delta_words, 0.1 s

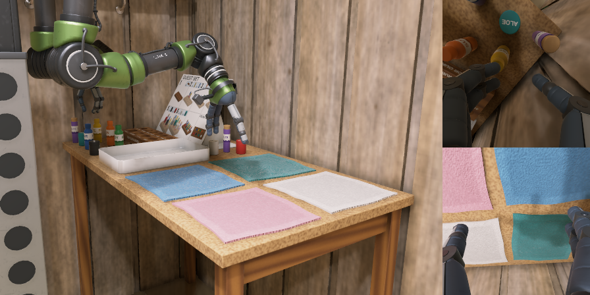R 19 219 1120, 14 98 10, -58 0 82, 126, tips 0 -75 146, 12 74 147, -12 74 147. L -531 230 1685, -1 100 0, -90 0 43, 42, tips 0 30 145, 12 -29 147, -12 -29 147. Base. Camera 1167, 0 22 97, 100 -1 0

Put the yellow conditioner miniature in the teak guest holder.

R right 0 tipaway 0 L right 18 down 7 near 8 tipaway 0 open 1t500501500i500499500m500499500 B500500500
